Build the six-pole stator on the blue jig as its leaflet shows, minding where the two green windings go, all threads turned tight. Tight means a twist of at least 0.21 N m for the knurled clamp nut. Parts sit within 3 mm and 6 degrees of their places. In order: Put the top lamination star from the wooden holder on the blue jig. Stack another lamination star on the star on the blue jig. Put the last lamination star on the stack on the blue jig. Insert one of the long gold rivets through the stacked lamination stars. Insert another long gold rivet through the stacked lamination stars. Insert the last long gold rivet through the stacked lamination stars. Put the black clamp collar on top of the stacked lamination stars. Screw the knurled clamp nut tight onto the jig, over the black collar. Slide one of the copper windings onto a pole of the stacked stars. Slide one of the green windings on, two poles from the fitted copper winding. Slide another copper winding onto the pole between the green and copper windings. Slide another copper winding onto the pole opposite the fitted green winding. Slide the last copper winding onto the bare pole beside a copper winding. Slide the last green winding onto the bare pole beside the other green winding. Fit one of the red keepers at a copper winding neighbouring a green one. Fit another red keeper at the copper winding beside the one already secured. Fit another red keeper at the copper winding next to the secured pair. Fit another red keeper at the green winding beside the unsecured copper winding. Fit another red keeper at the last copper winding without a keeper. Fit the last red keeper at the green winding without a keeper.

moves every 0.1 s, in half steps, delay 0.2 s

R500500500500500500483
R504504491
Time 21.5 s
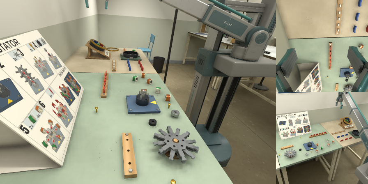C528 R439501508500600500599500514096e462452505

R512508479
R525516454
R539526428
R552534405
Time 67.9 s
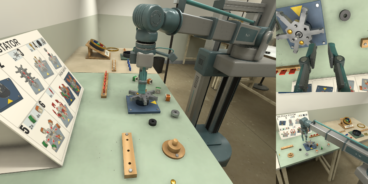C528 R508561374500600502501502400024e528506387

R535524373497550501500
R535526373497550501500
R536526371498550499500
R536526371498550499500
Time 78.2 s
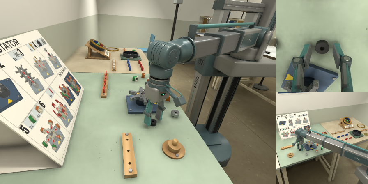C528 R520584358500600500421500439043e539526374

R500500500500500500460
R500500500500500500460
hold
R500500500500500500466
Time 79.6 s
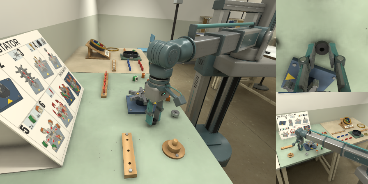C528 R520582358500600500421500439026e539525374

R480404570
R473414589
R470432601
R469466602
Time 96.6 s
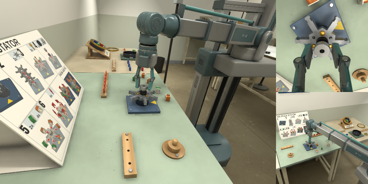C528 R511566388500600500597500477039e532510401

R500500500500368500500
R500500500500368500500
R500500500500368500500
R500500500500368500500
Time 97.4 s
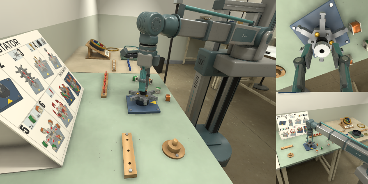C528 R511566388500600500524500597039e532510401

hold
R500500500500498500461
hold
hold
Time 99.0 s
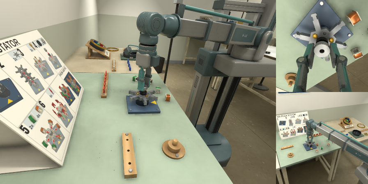C528 R511566388500600500565500576031e532510401

R500500500500632500500
R500500500500634500500
R500500500500634500500
R500500500500634500500
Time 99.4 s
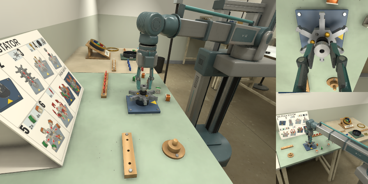C528 R511566388500600500600500508031e532510401

R500500500500632500500
R500500500500632500500
R500500500500632500500
R500500500500634500500
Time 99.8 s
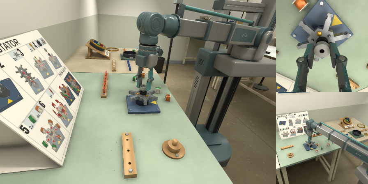C528 R511566388500600500576500435031e532510401

R500500500500634500500
R500500500500634500500
R500500500500632500500
R500500500500632500500
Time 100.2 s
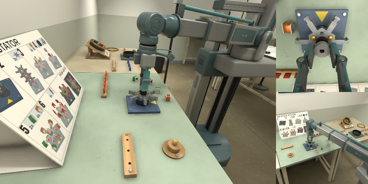C528 R511566388500600500507500400031e532510401

R500500500500632500500
R500500500500634500500
R500500500500634500500
R500500500500632500500
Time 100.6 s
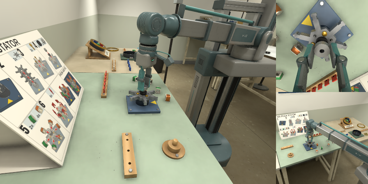C528 R511566388500600500435500424031e532510401

R500500500500632500500
R500500500500632500500
R500500500500634500500
R500500500500634500500
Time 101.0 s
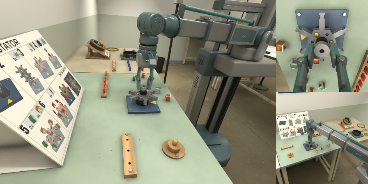C528 R511566388500600500400500492031e532510401

R500500500500626500500
R500500500500590500500
hold
hold
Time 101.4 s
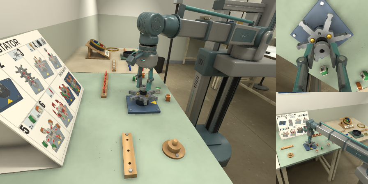C528 R511566388500600500418500557031e532510401

hold
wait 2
R500500500500500500510
R500500500500500500508
hold
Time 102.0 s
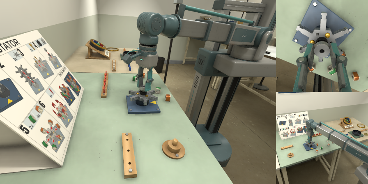C528 R511566388500600500431500573031e532511401

hold
hold
hold
R500500500500476500500
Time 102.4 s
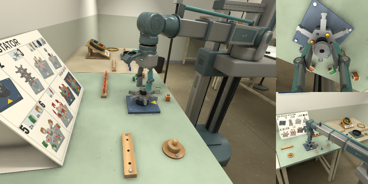C528 R511566388500600500431500573039e532511401

R500500500500436500500
R500500500500398500500
R500500500500378500500
R500500500500370500500
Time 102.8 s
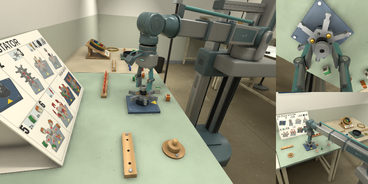C528 R511566388500600500417500556039e532511401

R500500500500368500500
R500500500500366500500
R500500500500366500500
R500500500500368500500
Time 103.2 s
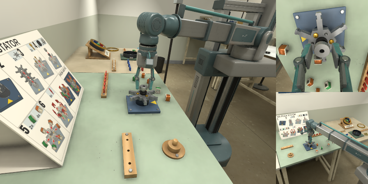C528 R511566388500600500401500484039e532511401

R500500500500368500500
R500500500500368500500
R500500500500366500500
R500500500500366500500
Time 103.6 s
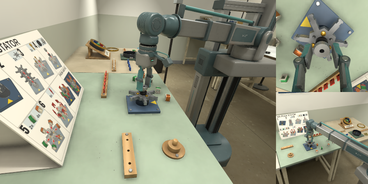C528 R511566388500600500442500419039e532511401

R500500500500368500500
R500500500500368500500
R500500500500368500500
R500500500502368501500
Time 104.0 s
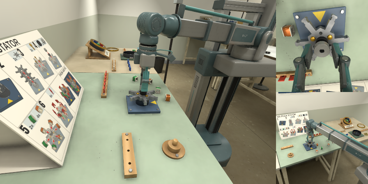C528 R511566388500600499516499401039e532510402

R500500500502368501500
R500500500500366500500
R500500500500366500500
R500500500500368500500
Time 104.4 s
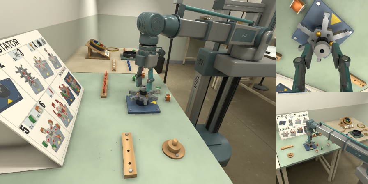C528 R511566388500600500575500434039e532510401

R500500500500368500500
R500500500500368500500
R500500500500366500500
R500500500500366500500
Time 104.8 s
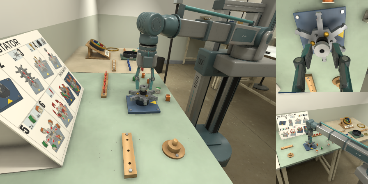C528 R511566388500600500599500516039e532510401

R500500500500368500500
R500500500500368500500
R500500500499368502500
R500500500499390502500
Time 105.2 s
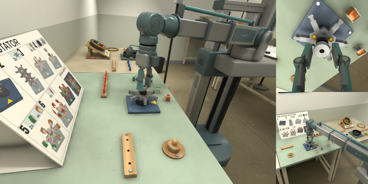C528 R511566388500600500558500581039e532510401

R500500500500432500500
hold
hold
R500500500500498500461
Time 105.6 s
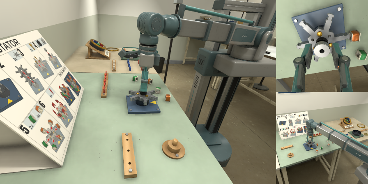C528 R511566388500600500505500600039e532510401

hold
hold
hold
hold
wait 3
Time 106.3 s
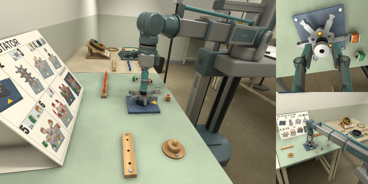C528 R511566388500600500503500600039e532510401

hold
hold
hold
hold
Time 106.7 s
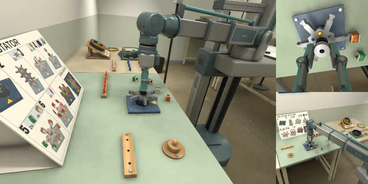C528 R511566388500600500503500600031e532510401

R500500500500544500500
R500500500500588500500
R500500500500620500500
R500500500500628500500
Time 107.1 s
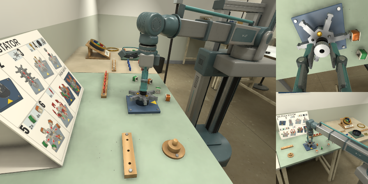C528 R511566388500600500515500599031e532510401

R500500500500632500500
R500500500500632500500
R500500500500634500500
R500500500500634500500
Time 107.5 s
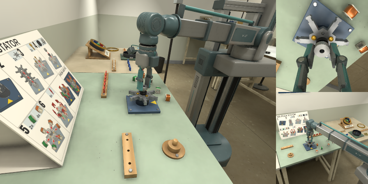C528 R511566388500600500579500561031e532510401

R500500500500634500500
R500500500500632500500
R500500500500632500500
R500500500500632500500
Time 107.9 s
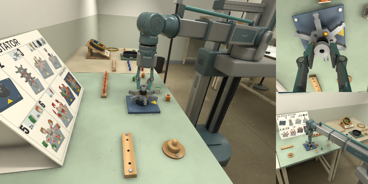C528 R511566388500600500599500487031e532511401

R500500500500634500500
R500500500500634500500
R500500500500634500500
R500500500500632500500
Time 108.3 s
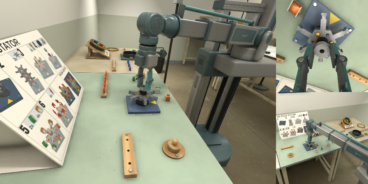C528 R511566388500600500561500421031e532511401

R500500500500632500500
R500500500500632500500
R500500500500634500500
R500500500500634500500
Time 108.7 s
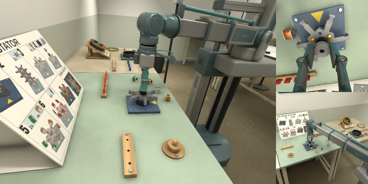C528 R511566388500600500488500401031e532511401

R500500500500632500500
R500500500500632500500
R500500500500632500500
R500500500500628500500
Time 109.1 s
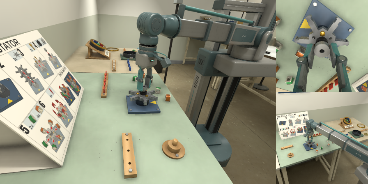C528 R511566388500600500421500438031e532511401

R500500500500604500500
R500500500500576500500
R500500500500556500500
R500500500500548500500
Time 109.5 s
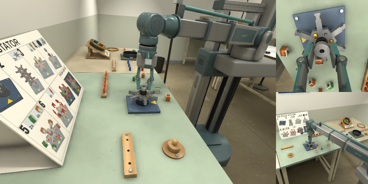C528 R511566388500600500400500503031e532511401

R500500500500546500500
R500500500500548500500
R500500500500572500500
R500500500500594500500
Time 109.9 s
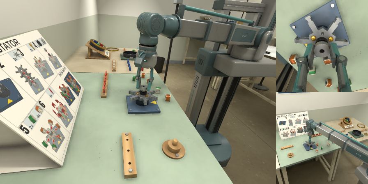C528 R511566388500600500405500532031e532511401

R500500500500578500500
R500500500500544500500
hold
hold
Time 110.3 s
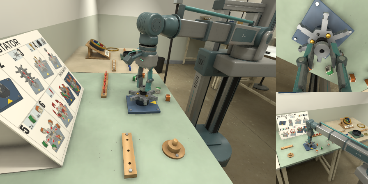C528 R511566388500600500429500570031e532511401

hold
hold
R500500500500500500510
R500500500500500500508
hold
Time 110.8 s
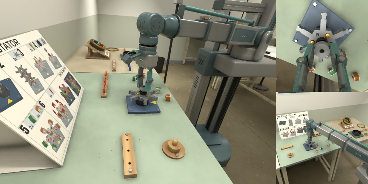C528 R511566388500600500431500573031e532511401

hold
R500500500500476500500
R500500500500436500500
R500500500500398500500
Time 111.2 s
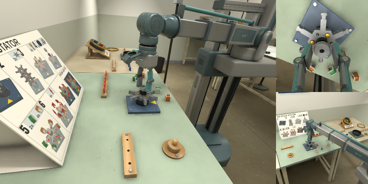C528 R511566388500600500431500572039e532511401

R500500500500378500500
R500500500500370500500
R500500500500368500500
R500500500500366500500
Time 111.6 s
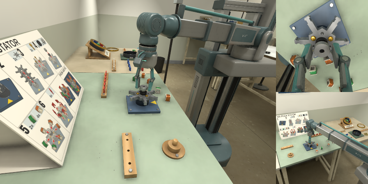C528 R511566388500600500403500523039e532511401

R500500500500366500500
R500500500500368500500
R500500500500368500500
R500500500500368500500
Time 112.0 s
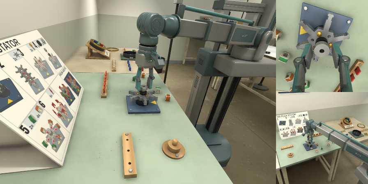C528 R511566388500600500415500447039e532511401

R500500500500366500500
R500500500500366500500
R500500500500368500500
R500500500500368500500
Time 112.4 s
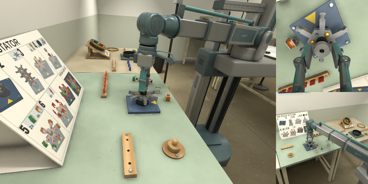C528 R511566388500600500477500403039e532511401

R500500500500368500500
R500500500500368500500
R500500500500368500500
R500500500500366500500
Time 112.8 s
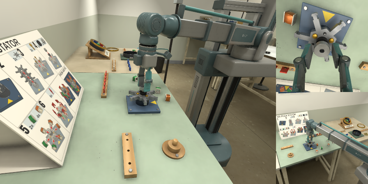C528 R511566388500600500553500415039e532511401

R500500500500366500500
R500500500500366500500
R500500500500368500500
R500500500499368502500
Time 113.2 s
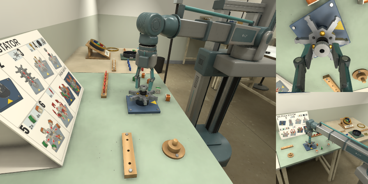C528 R511566388500600500597500477039e532511401

R500500500499368502500
R500500500500368500500
R500500500500368500500
R500500500500366500500
